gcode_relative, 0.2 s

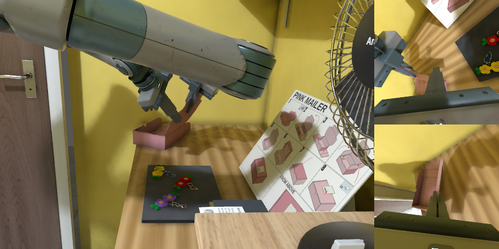R 762 -252 150, 40 45 -80, 4 -88 -48, 2. L 633 -272 146, 62 -26 -74, -78 -13 -61, 0. Base. Camera -209 -675 416, 88 38 -30, 41 -91 5

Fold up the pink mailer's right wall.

T1 G91 G1 X-0.4 Y3.6 Z0.2 A0.0 B0.0 C0.0 S0.0
T2 G91 G1 X11.0 Y-4.5 Z-13.3
